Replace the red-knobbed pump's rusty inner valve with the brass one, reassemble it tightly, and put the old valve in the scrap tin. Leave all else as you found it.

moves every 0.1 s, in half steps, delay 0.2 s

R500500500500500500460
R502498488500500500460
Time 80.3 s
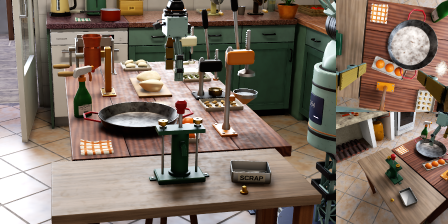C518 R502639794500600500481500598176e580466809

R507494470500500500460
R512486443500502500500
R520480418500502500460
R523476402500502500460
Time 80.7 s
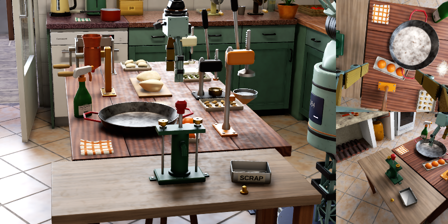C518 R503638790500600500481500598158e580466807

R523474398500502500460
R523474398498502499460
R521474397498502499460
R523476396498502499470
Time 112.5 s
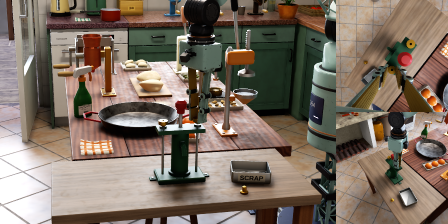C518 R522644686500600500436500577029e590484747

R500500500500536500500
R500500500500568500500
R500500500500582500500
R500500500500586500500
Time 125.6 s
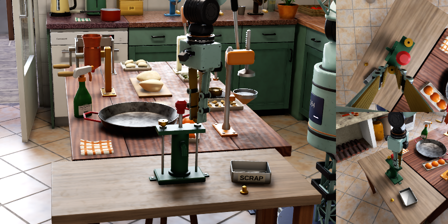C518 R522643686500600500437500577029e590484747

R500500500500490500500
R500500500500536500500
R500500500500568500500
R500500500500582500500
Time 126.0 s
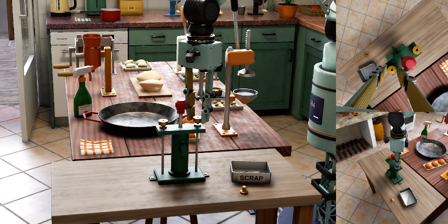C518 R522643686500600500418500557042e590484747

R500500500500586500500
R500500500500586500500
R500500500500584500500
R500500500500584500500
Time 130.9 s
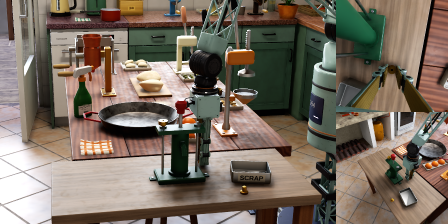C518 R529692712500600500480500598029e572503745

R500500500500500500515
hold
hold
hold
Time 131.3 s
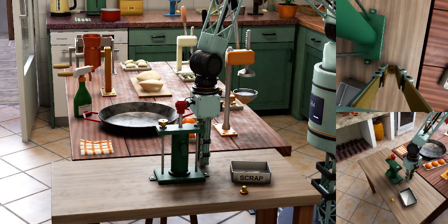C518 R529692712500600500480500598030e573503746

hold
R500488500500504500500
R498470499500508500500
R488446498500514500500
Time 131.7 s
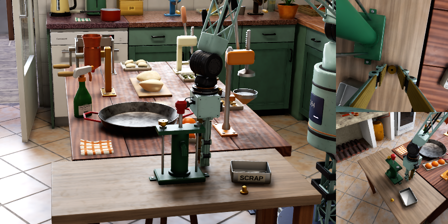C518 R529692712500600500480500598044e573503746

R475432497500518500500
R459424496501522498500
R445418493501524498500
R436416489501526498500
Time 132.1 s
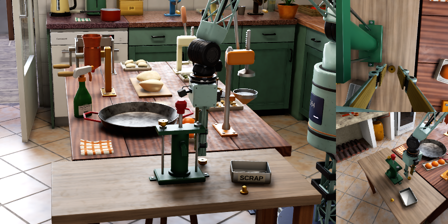C518 R526680712500600499491500600044e576496749

R433416486500528500500
R434416482502528501500
R435418478502526501500
R440418467500526500500
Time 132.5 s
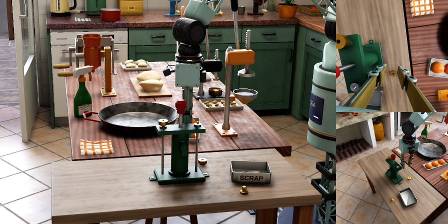C518 R512662709500600500510500599044e577491755

R443420458499526502500
R453428447499526502500
R461436437499524502500
R466456430499522502500
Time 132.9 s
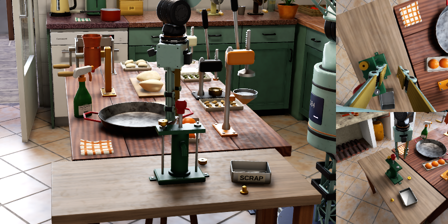C518 R500645702501600500529500596044e577489756

R472476426499520502500
R481498429499518502500
R490512439499516502500
R499524457499514502500
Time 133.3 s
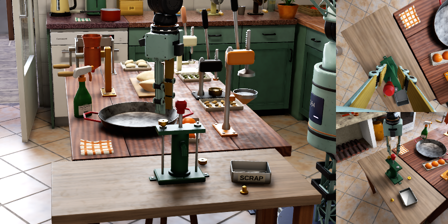C518 R494636688501600500544499590044e577494751

R505534476497512501500
R506534489497508501500
R503528497497506501500
R501516498
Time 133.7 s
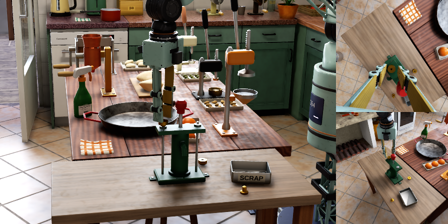C518 R494642680500600501553499585044e575501744

hold
hold
R500500500500502500471
R500500500
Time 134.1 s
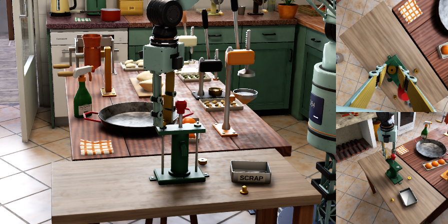C518 R494645680500600500554500584044e575502744

R500500500500500500500
hold
hold
hold
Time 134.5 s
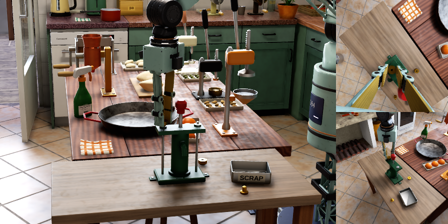C518 R494645680500600500555500584031e575502744

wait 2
R500500500500466500500
R500498500500432500500
R500498500500418500500
R502498501500418500500
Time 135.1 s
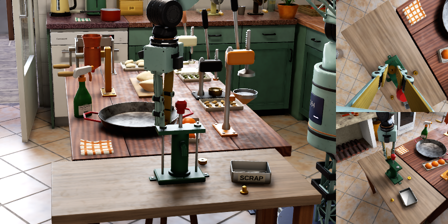C518 R494645680500600500541500591031e574502744

R502500501500418500500
R502500501500418500500
R502500501500418500500
R502500501500418500500
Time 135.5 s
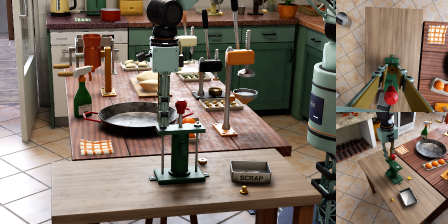C518 R494645680500600500482500598031e575502744

R502498501500418500500
R500498500500418500511
R500500500500440500500
R500500500500476500500
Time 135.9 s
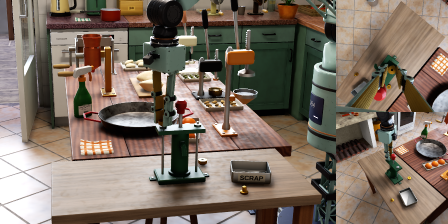C518 R494645680500600500429500570031e575502744

R500500500500520500500
R500498500500558500500
R500500500500578500500
R500500500500584500500
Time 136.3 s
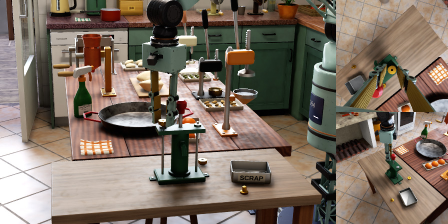C518 R494645680500600500424500565042e575502744

R500500500500586500500
R500500500500586500500
R500500500500584500500
R500500500500584500500
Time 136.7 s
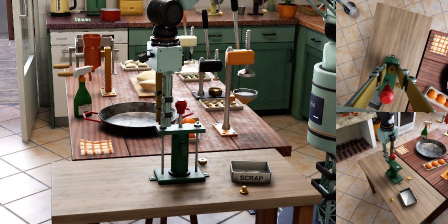C518 R494644680500600500476500597042e575502744

R500500500500584500500
R500500500500584500470
R500500500500560500500
hold
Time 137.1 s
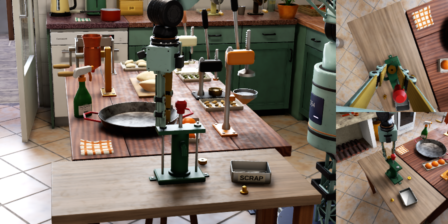C518 R494645680500600500537500593042e575502744

R500500500498480499500
R500500500500442500500
R500500500500422500500
R500500500500416500500
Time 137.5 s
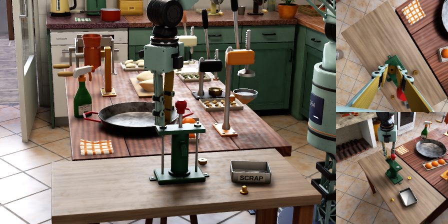C518 R494644680500600500549500587031e575502744

R500500500500414500500
R500500500500414500500
R500500500500416500500
R500500500500418500500
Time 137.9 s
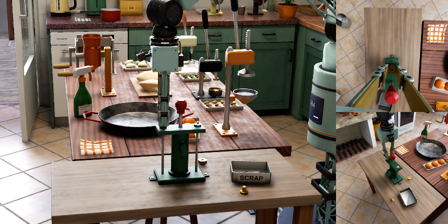C518 R494644680500600500483500599031e575502744

R500500500500416500500
R500500500500416500511
R500500500500438500500
hold
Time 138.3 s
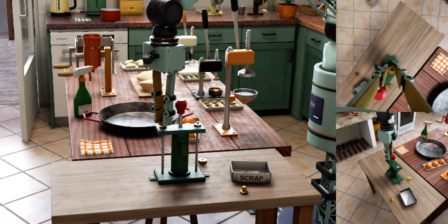C518 R494644680500600500429500571031e575502744

R500500500500518500500
R500500500500558500500
R500500500500580500500
R500500500500586500500
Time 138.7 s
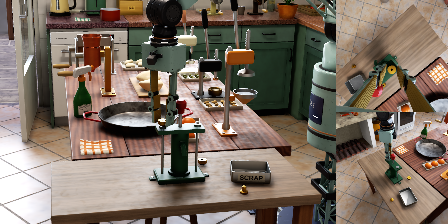C518 R494644680500600500424500565042e575502744

R500500500500584500500
R500500500500584500500
R500500500500584500500
R500500500500584500500
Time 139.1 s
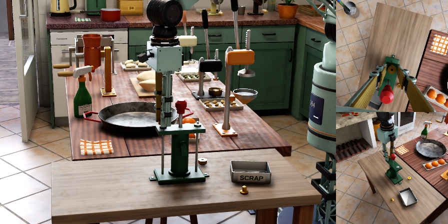C518 R494644680500600500476500597042e575502744

R500500500500584500500
R500500500500584500470
R500500500500560500500
hold
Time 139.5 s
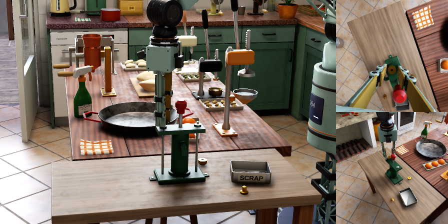C518 R494644680500600500537500593042e575502744

R500500500500482500500
R500500500500444500500
R500500500500420500500
R500500500500414500500
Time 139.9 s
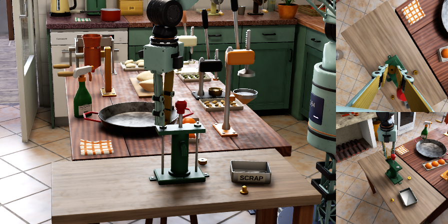C518 R494644680500600500544500590030e575502744

R500500500500414500500
R500500500500416500500
R500500500500416500500
R500500500500416500500
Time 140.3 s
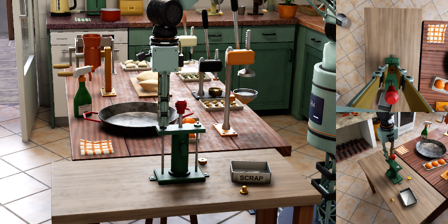C518 R494644680500600500491500600029e575502744

R500500500500416500500
R500500500500416500500
R500500500500438500500
R500500500500472500500
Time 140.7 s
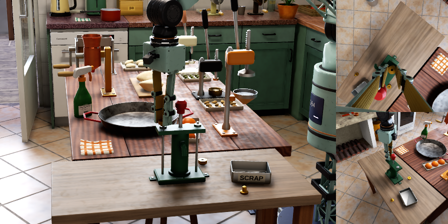C518 R494644680500600500429500571029e575502744

R500500500500494500500
hold
R500500500500500500513
R500500500500502500500
R500500500500504500500
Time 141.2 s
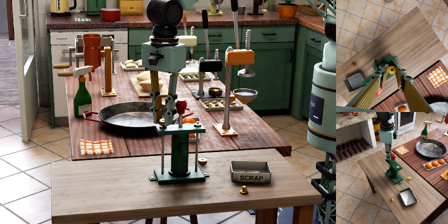C518 R494644680500600500416500555029e575502744

R500500500500524500500
R500500500500556500500
R500500500500578500500
R500500500500584500500
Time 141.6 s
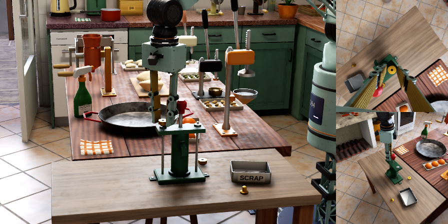C518 R494644680500600500420500561042e575502744

R500500500500584500500
R500500500500584500500
R500500500500584500500
R500500500500584500500
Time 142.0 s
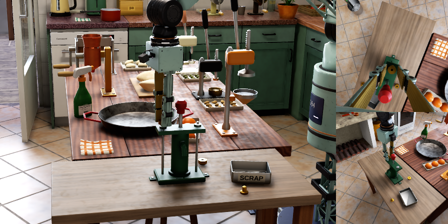C518 R494644680500600500461500592042e575502744

R500500500500584500500
R500500500500584500470
R502500501500562500500
hold
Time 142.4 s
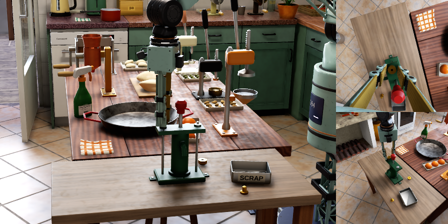C518 R494644680500600500529500596042e575502744

R500500500500480500500
R498500499500442500500
R499500502500422500500
R500500500500416500500
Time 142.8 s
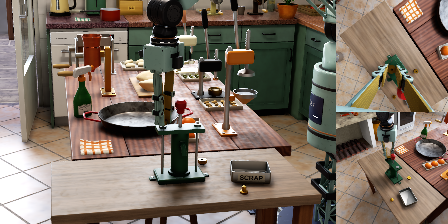C518 R494644680500600500549500587029e575502744

R500500500500414500500
R500500500500416500500
R500500500500416500500
R500500500500416500500
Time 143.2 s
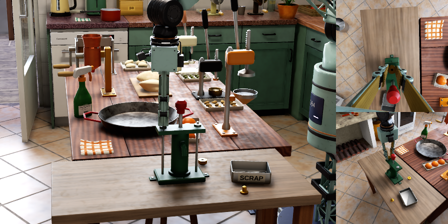C518 R494644680500600500491500600029e575502744

R500500500500416500500
R500500500500416500513
R500500500500438500500
hold
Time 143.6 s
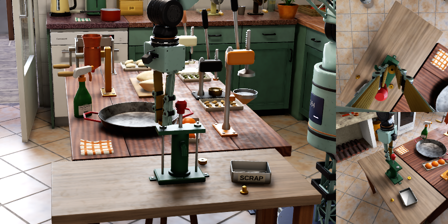C518 R494644680500600500441500581029e575502744

R500500500500518500500
R500500500500558500500
R500500500500580500500
R500500500500586500500
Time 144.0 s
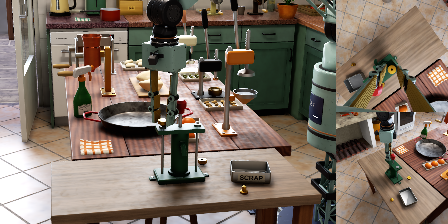C518 R494644680500600500418500557042e575502744

R500500500500584500500
R500500500500584500500
R500500500500584500500
R500500500500584500500
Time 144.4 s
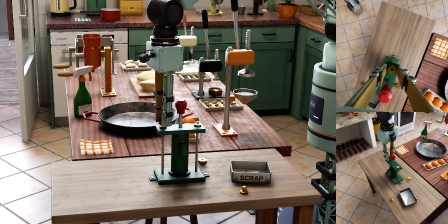C518 R494644680500600500461500592042e575502744

R500500500500584500500
R500500500500584500470
R500500500500562500500
hold
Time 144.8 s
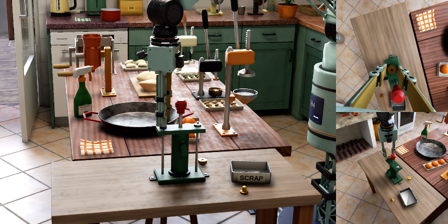C518 R494644680500600500529500596042e575502744

R500500500500480500500
R500500500500442500500
R500500500500420500500
R499500502500416500500
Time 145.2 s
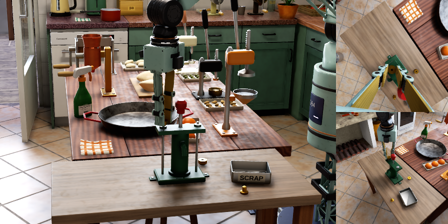C518 R494644680500600500549500587030e575502744

R499500502500416500500
R500500500500416500500
R500500500500416500500
R500500500500416500500
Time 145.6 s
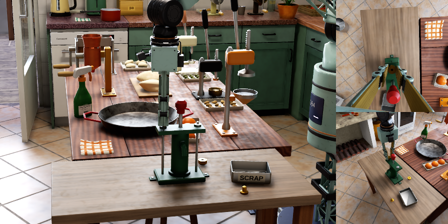C518 R494644680500600500491500600030e575502744

R500500500500416500500
R500500500500416500512
R500500500500438500500
hold
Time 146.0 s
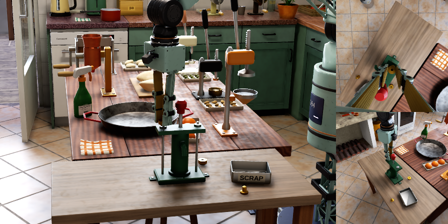C518 R494644680500600500441500581030e575502744

R500500500500518500500
R500500500500558500500
R500500500500580500500
R500500500500586500500
